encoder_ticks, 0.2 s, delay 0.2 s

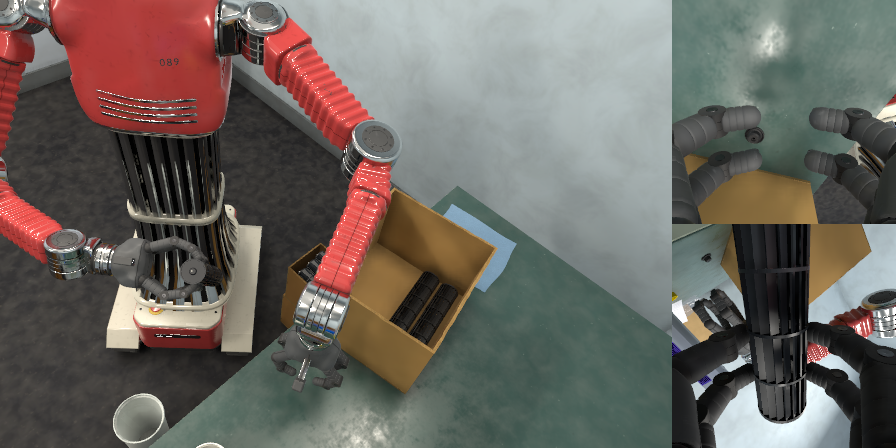R joints 40 20 -57 95 116 -31 -133, 477 149 153, 9 100 0, -85 8 51, 37, tips 18 -31 146, 18 23 146, -18 23 146, -18 -30 146. L joints 82 43 -82 65 -98 84 -89, 629 370 63, 0 0 -100, -34 -94 1, 32, tips 18 24 131, 18 -24 131, -18 -24 130, -18 24 131. Torso joints 383. Camera 991 291 959, -62 12 -77, 3 99 14
2506,2281,1403,3130,3367,1695,537,37,18,-31,146,18,23,146,-18,23,146,-18,-30,146,2976,2538,1110,2785,933,3006,1040,32,18,24,131,18,-24,131,-18,-24,130,-18,24,131,383

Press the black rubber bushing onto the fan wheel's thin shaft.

2484,2266,1434,3127,3337,1670,355,22,18,2,133,18,-17,124,-18,-17,124,-18,12,127,2947,2563,1108,2774,930,2971,1006,32,18,24,131,18,-25,131,-18,-25,131,-18,25,131,383
